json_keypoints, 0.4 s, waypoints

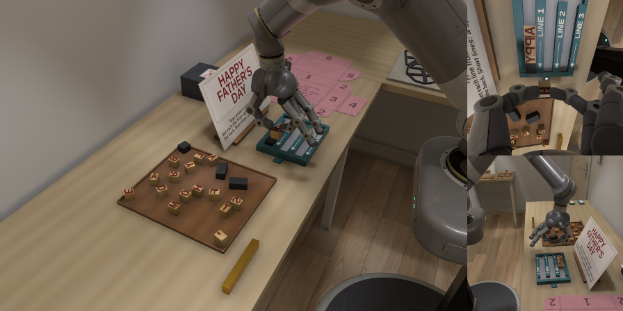R 498 -134 92, -14 3 -99, -98 15 15, 16, tips 0 -22 158, 30 105 171, 0 18 160, -30 109 169. Camera 294 713 697, 28 -73 -63, -93 -36 0
{"arm": {"points": [515.6, -137.6, 210.3, 516.0, -137.2, 88.9, 480.4, -131.7, 94.3], "thumb": [0.0, -22.0, 157.9], "index": [30.3, 105.1, 170.9], "middle": [0.0, 17.7, 160.1], "ring": [-30.3, 109.4, 168.6]}}

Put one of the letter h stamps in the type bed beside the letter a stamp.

{"arm": {"points": [534.6, -249.5, 191.8, 518.1, -247.3, 72.5, 497.0, -244.2, 77.5], "thumb": [0.0, -19.0, 156.2], "index": [30.3, 105.0, 171.0], "middle": [0.0, 13.8, 158.2], "ring": [-30.3, 107.3, 169.6]}}
